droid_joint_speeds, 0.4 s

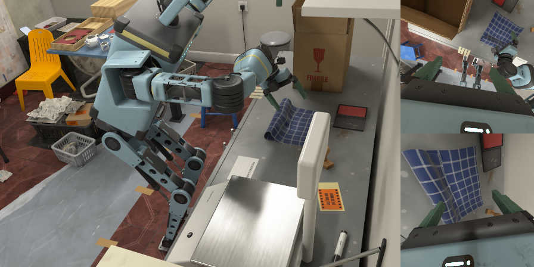R joints 121 17 -95 103 -124 90 8, 567 -40 104, 55 -11 -83, 81 -16 56, 110. L joints 163 26 -101 72 -55 110 -132, 511 181 420, 0 0 -100, 0 -100 0, 110. Torso joints 367. Base. Camera 636 -1317 921, -26 76 -59, 96 24 -12

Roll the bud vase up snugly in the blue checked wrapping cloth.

[0.08, -0.12, -0.29, 0.34, -0.65, 0.26, 0.50, 0.00, -0.01, 0.00, 0.00, 0.01, 0.00, -0.01, 0.00, 0.00, 0.004, 0.000, 0.000, 0.000]
